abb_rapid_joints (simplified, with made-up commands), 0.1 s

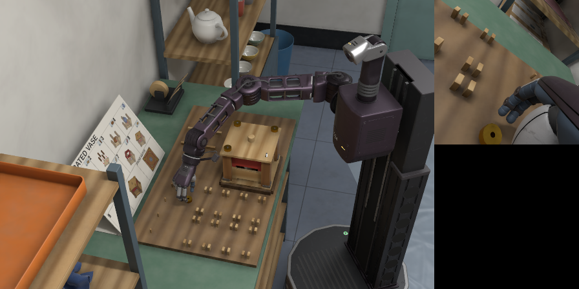R joints 90 22 -109 60 108 -38 -13, 648 -54 51, 0 -1 -100, 71 70 0, 36, tips 12 15 104, 20 64 105, 6 64 105, -8 34 55, -18 33 50. Torso joints 615. Base. Camera 828 1266 1468, -16 -73 -67, -97 25 -4
MoveAbsJ [90.2,22.5,-108.7,59.9,107.7,-37.8,-13.4], v10, fine, tool0;
g_MoveTo 36.2;
Set_thumb [12.4,15.0,104.4];
Set_index [20.1,63.8,105.4];
Set_middle [5.8,63.7,105.2];
Set_ring [-8.2,33.5,55.4];
Set_little [-18.1,32.6,50.0];
Set_torso [614.9];
Set_base [0.0,0.0,0.0];

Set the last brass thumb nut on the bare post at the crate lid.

MoveAbsJ [88.1,22.0,-108.3,58.6,107.2,-36.7,-14.3], v100, fine, tool0;
g_MoveTo 36.3;
Set_thumb [12.5,14.7,104.4];
Set_index [20.1,63.9,105.4];
Set_middle [5.8,63.0,105.2];
Set_ring [-8.3,33.6,54.9];
Set_little [-18.0,32.3,49.8];
Set_base [-0.1,0.0,0.0];
